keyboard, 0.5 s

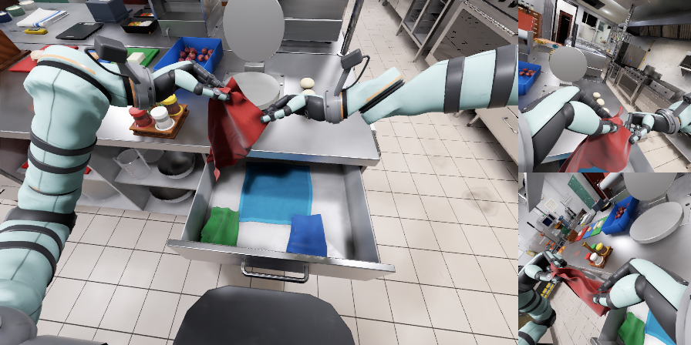R 6 256 309, -90 14 -40, -32 40 86, 0, tips 13 32 105, 14 43 105, 5 38 53. L -65 207 318, 90 41 -10, -11 0 -99, 0, tips 13 -31 106, 14 -43 105, 6 -38 53. Base. Head 6 46. Camera 1327, -1 82 57, 100 2 0

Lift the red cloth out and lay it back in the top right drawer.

R> d14 f3 w1 i7 e4 l10 L> d10 f14 w2 i1 j6
